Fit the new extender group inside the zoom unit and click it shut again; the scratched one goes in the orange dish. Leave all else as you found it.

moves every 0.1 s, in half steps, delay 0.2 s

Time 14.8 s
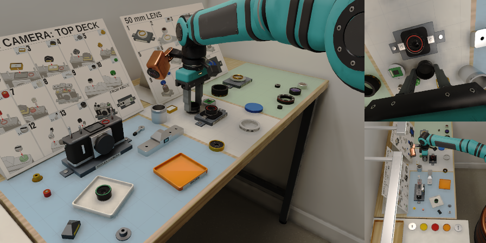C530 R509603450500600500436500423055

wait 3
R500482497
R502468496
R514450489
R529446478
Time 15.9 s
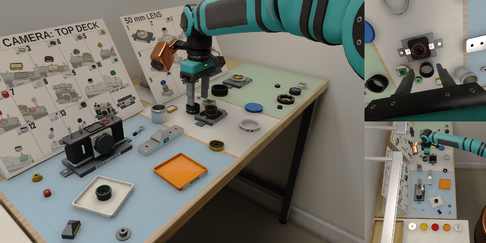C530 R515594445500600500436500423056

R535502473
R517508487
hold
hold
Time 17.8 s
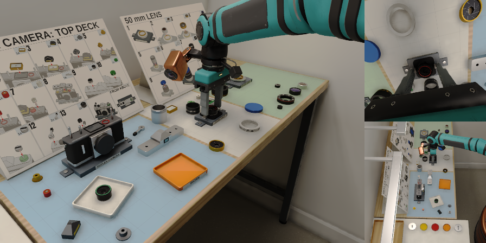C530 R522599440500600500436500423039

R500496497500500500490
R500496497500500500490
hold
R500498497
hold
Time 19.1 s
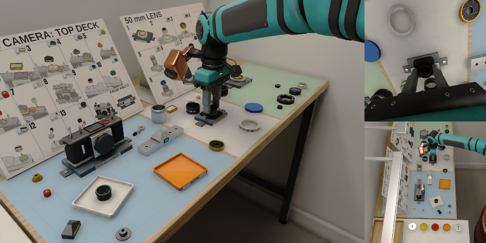C530 R522598440500600500436500423036

R520478464
R534492439
R544498423
R543512421
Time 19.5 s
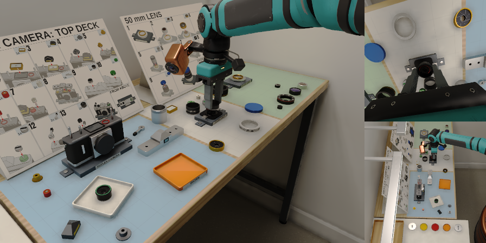C530 R525594435500600500436500423036

R537526433
R523538457500500500500
R511540479
R504532492
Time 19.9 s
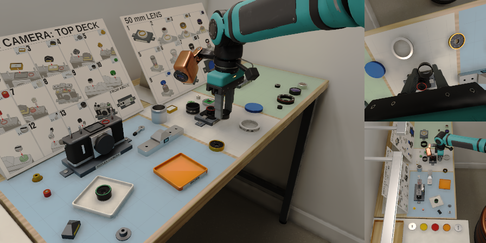C530 R531598424500600500436500423036

R500522497
R500510497
hold
R500498497
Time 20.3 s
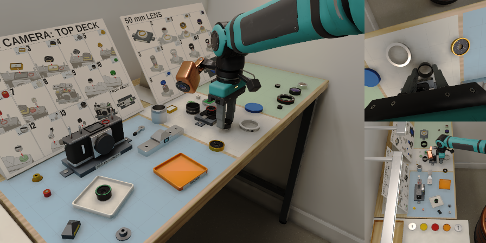C530 R531603424500600500436500423036

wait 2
R500502497
R500506497
hold
R500504497500500500514
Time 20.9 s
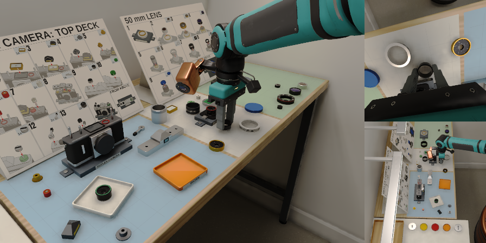C530 R531603423500600500436500423036

hold
hold
hold
hold
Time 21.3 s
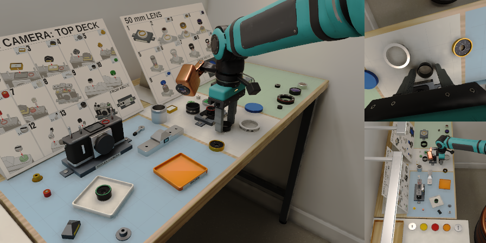C530 R531604423500600500436500423050

hold
R500484500
R498470501
R491452515
R480446530
R467454556
R458468573
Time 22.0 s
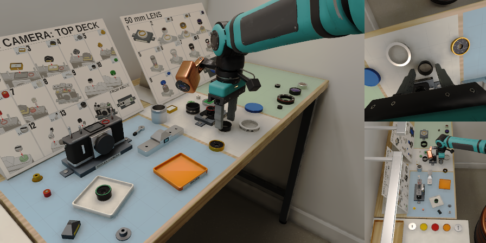C530 R530599425500600500436500423050

R458484573
R464494561
R478502537
R491506517
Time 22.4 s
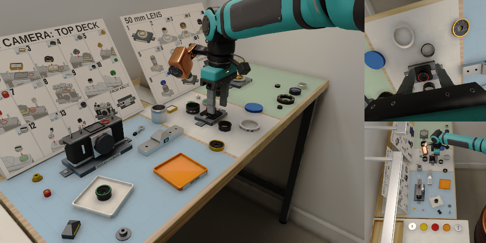C530 R524595437500600499436499423050

R498506504
hold
hold
hold
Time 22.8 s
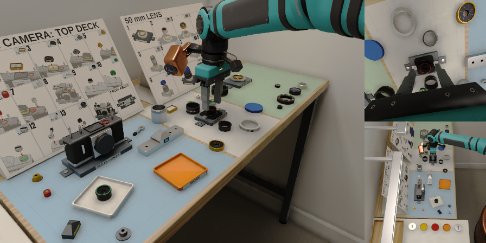C530 R523596440500600500436500423050

hold
R500504497
R500512497
R500514497
R499512498
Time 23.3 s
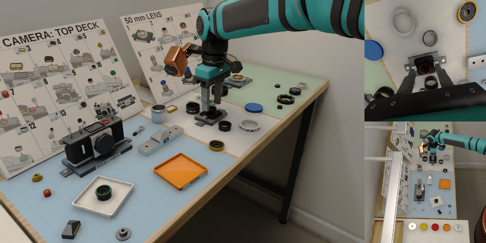C530 R523597440500600500436500423050

R499506498
hold
hold
R500498497502500499460
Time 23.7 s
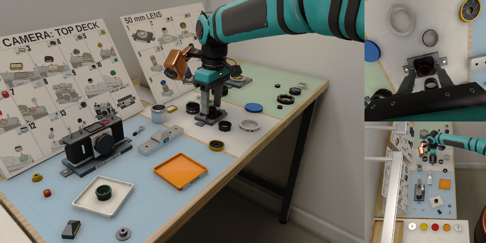C530 R522599440500600500436500423050

R500496497502500499460
R500496497500500500460
hold
hold
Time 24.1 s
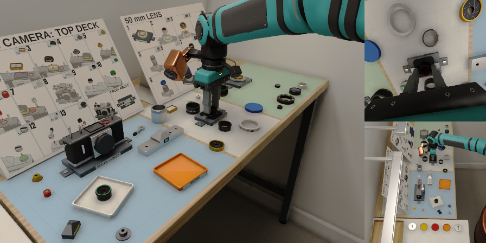C530 R522599440500600500436500423031

hold
R500492497
R500486497
R500476497
R501466494
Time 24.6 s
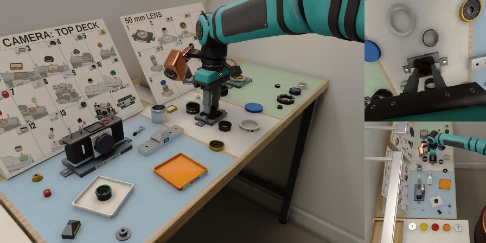C530 R522599440500600500436500423031

R495454481
R489446460
R480450432
R473460410
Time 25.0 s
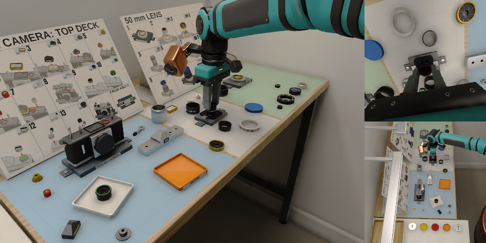C530 R522594439500600500436500423031

R470476392
R466488384
R466494380
R464496378
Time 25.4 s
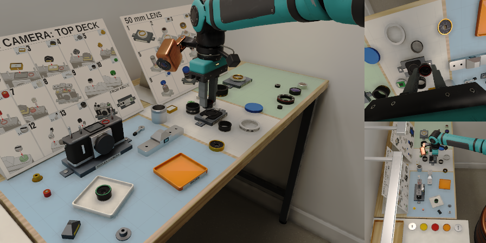C530 R517588425500600500436500423031

R464496378
R464496378
R464498378
R466498380
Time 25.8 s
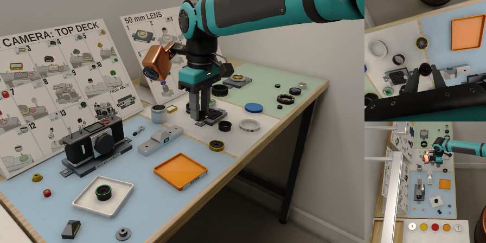C530 R510588403500600500436500423031

R467506382
R467518389
R472534405
R478544426
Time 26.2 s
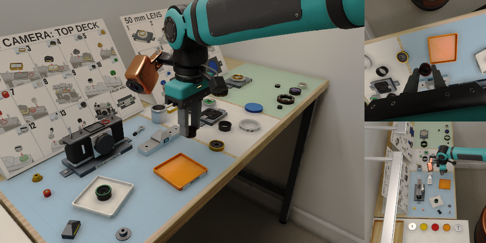C530 R504589387500600500436500423031

R487544454
R494534476
R500520490
R500510497
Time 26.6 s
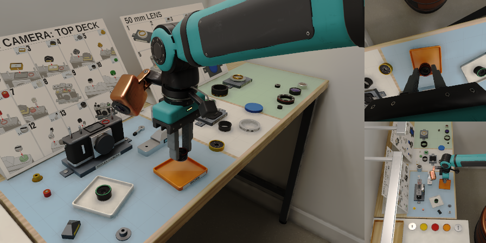C530 R500596376500600500436500423031

R502504499
hold
hold
hold
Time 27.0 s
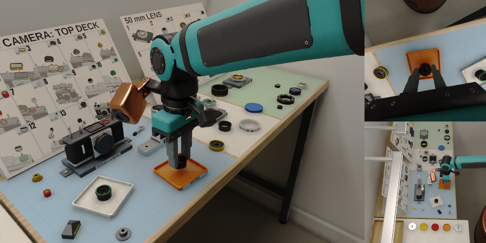C530 R500598375500600500436500423031

R500508497
R500518497
R500524497
R502518499
R502510499
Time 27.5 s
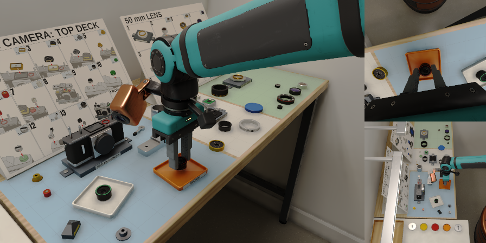C530 R500600375500600499436500423031

R502504499501500502513
hold
hold
hold
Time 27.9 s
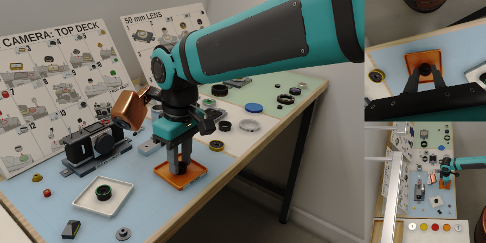C530 R500602375500600500436500423044

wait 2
R500486497
R498474497500500500505
R483458488
R463448478
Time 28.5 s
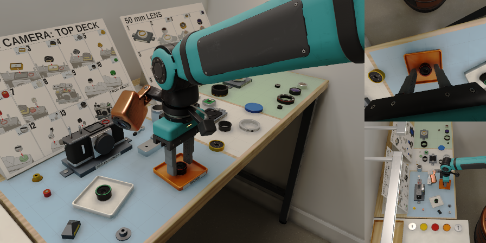C530 R500600375499600500436500423049

R434444460
R411448447
R393462436
R385480432
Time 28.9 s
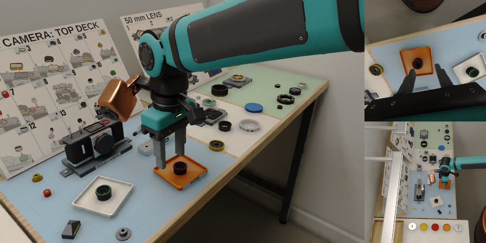C530 R491593371500600500436500423049

R383498431500500500500
R389512434
R406528444
R427542455
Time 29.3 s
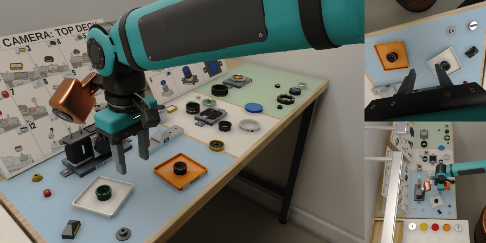C530 R470591359500600500436501423049

R456542473
R479532486
R494516495
hold
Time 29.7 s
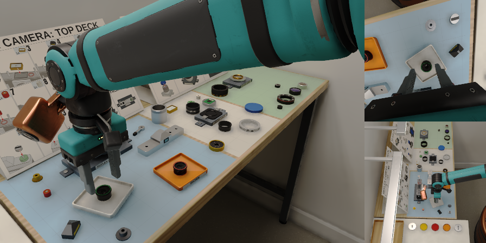C530 R463597355500600500436500423049

hold
hold
hold
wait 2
R503498500
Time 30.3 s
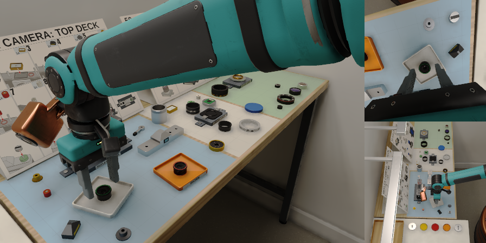C530 R462599355500600500436500423049

hold
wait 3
R501506502
R502514503
R502518503
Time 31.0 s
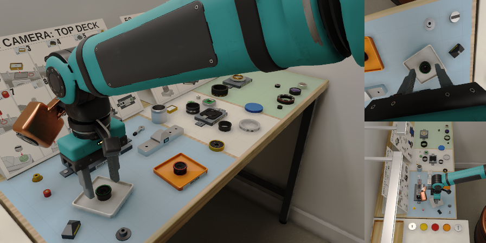C530 R463599356500600500436500423049

R501516502
hold
R502504499
hold
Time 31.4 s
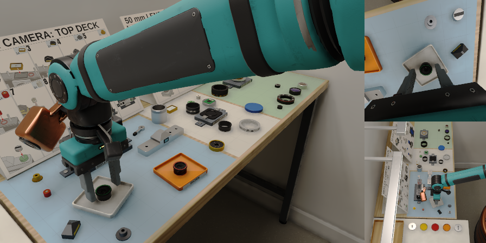C530 R463602356500600500436500423049

R502498499500500500460
R502498499500500500460
R502498499500500500460
R502498499500500500490
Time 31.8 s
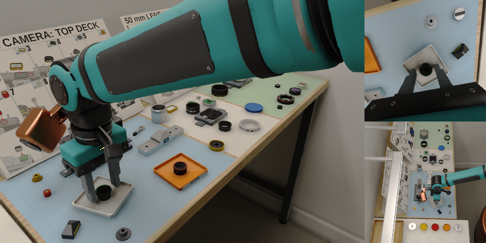C530 R463602356500600500436500423031

R502498499500500500490
R502498499500500500490
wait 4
R502476499
R501456502
R511438514
R523436533
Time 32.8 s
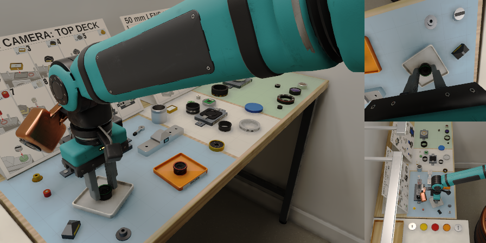C530 R463601356500600500436500423031

R540442558
R554448580
R566464596
R572480603
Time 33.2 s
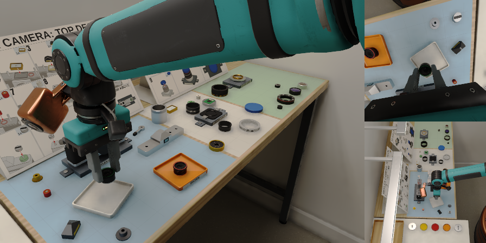C530 R467591362500600500436500423031

R573492608
R573498608
R573498608
R573498608
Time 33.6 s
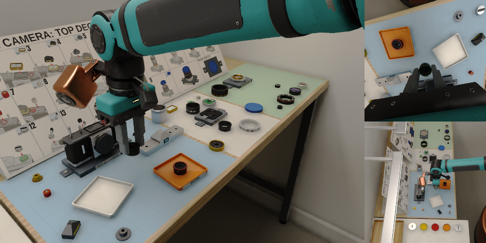C530 R478588378500600499436499423031

R573498608
R573498608
R572498606
R573496605
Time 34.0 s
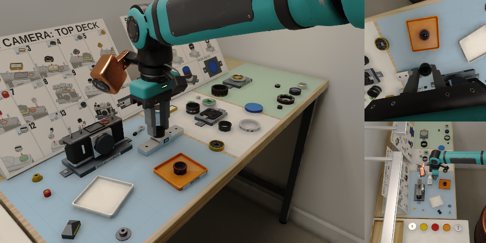C530 R492588398500600499436499423031

R572498606
R572498606
R572498606
R572498606
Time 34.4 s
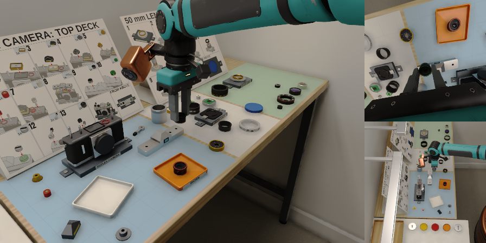C530 R503588413500600499436499423031

R569506603
R567518597
R556536583
R544546564
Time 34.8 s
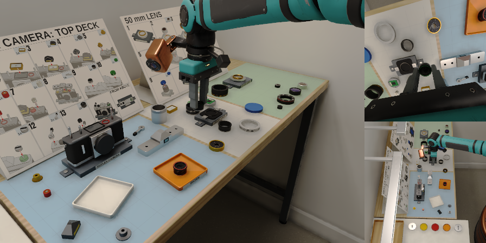C530 R517589432500600499436499423031

R527544538
R512532516
R505518504
hold
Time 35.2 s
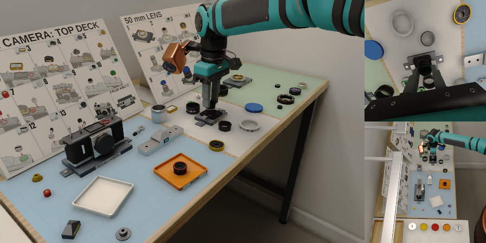C530 R522596440500600500436500423031

hold
hold
hold
hold
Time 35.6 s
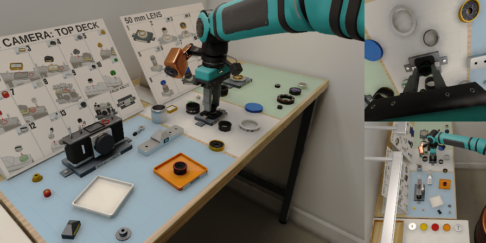C530 R523598440500600500436500423031

hold
R499496496
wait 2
R499498496
hold
R499502496
R499502498
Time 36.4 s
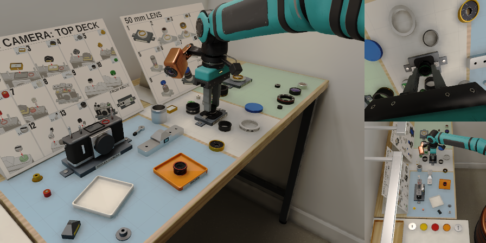C530 R523598440500600500436500423031

R499504498
hold
R500502497
hold
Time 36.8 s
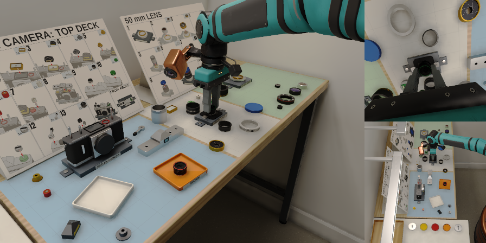C530 R522599440500600500436500423031

hold
R500498497
R500494497
R502494499
R503494498
R503496498
hold
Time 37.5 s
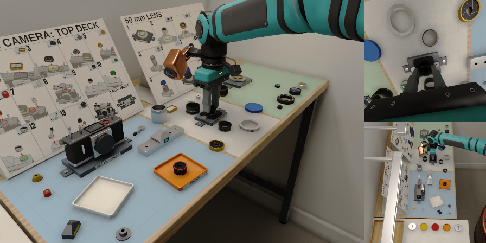C530 R522598440500600500436500423031

R500500497
hold
R500502497
hold
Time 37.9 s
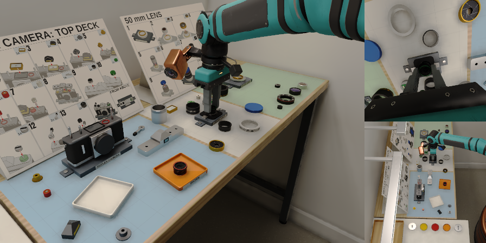C530 R523599440500600500436500423031

hold
hold
hold
R500498497500500500513
hold
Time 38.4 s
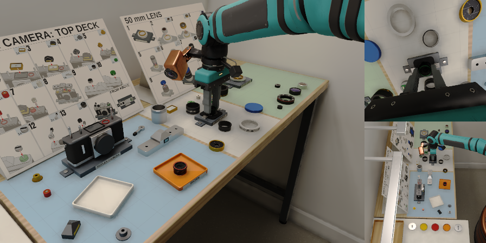C530 R523599440500600500436500423031

hold
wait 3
R502484499
R502474496500500500511
R509472483
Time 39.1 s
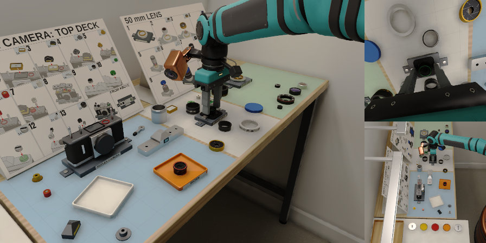C530 R523599440500600500436500423044

R518478464
R534486439
R543492421
R543500421
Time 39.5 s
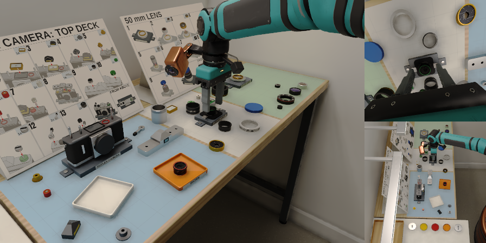C530 R524596437500600500436500423055

R534508433
R521514459
R510514477
R504510492
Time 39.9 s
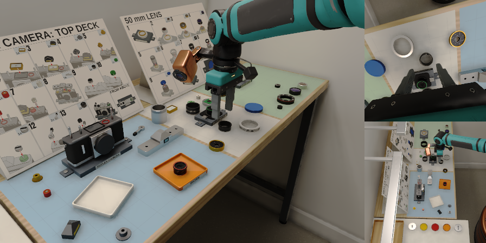C530 R530596425500600500436500423055

hold
hold
hold
R500512497
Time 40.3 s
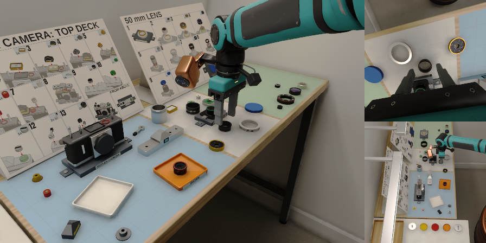C530 R531598424500600500436500423055

R500524497
R500530497
R500524497
R500514497
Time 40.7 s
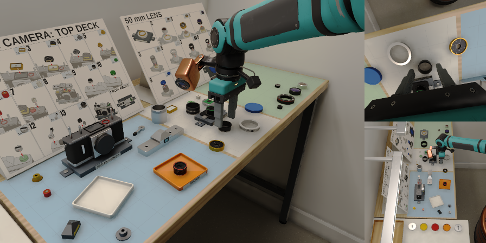C530 R531602423500600500436500423055

hold
hold
hold
R502498499500500500460
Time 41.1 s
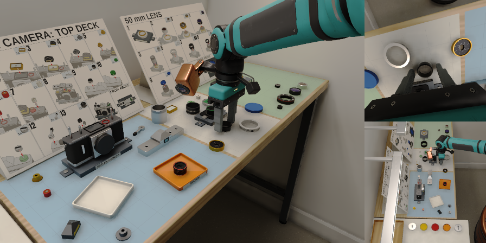C530 R531604423500600500436500423055

R502498499500500500460
R502498499500500500460
R500498497500500500490
R499498498500500500490
R499498498500500500490
